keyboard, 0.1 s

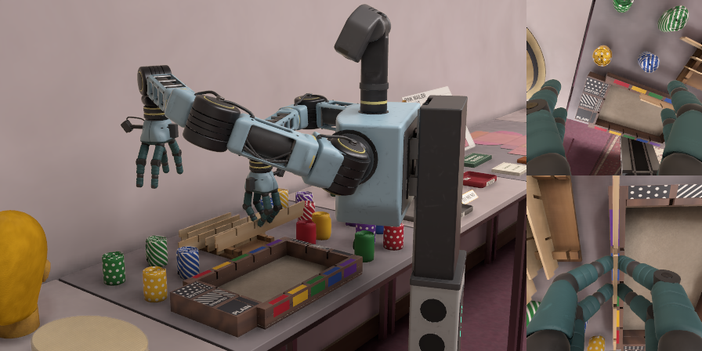R -12 589 1786, 1 100 2, 76 1 -65, 0, tips 19 -6 131, 19 8 131, -19 8 131, -19 -7 130. L -247 419 1610, 0 100 0, 33 0 95, 112, tips 19 66 131, 19 -66 131, -19 -66 131, -19 66 131. Base. Camera 1536, 0 25 97, 100 2 0

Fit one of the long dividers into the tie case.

R> d8 f1 s25
